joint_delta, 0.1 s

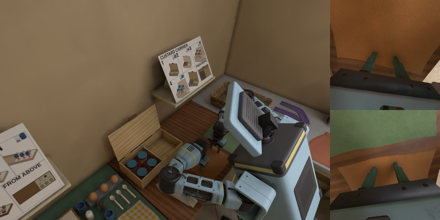R joints 126 30 -103 124 -93 79 3, 390 -94 15, 0 0 -100, -100 0 0, 47. L joints 123 33 -100 124 85 -82 1, 396 106 16, 1 0 -100, -100 0 -1, 48. Torso joints 337. Base. Camera 38 812 1141, 51 -57 -65, -74 -67 0

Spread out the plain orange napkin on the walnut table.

R496499497499495498500500 L497500498499496502500500 B500500500
